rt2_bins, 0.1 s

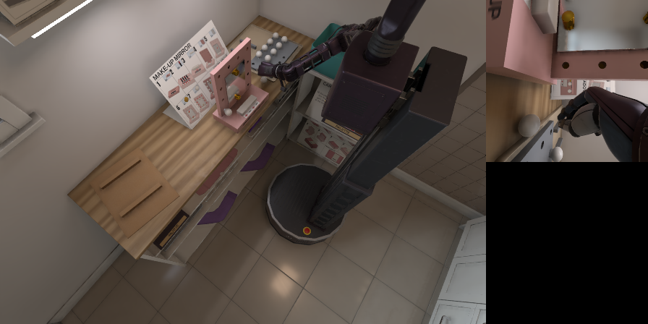R 495 -265 875, 47 -57 -67, 85 49 18, 0, tips 14 37 104, 20 44 105, 5 41 105, -8 34 50, -18 34 45. Base. Camera 74 592 1817, 24 -36 -90, -87 -50 -4

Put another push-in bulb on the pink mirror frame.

0 126 128 127 127 129 128 255 128 128 128 128 128 128 128 128 128 128 128 128 128 128 128 128 128 128
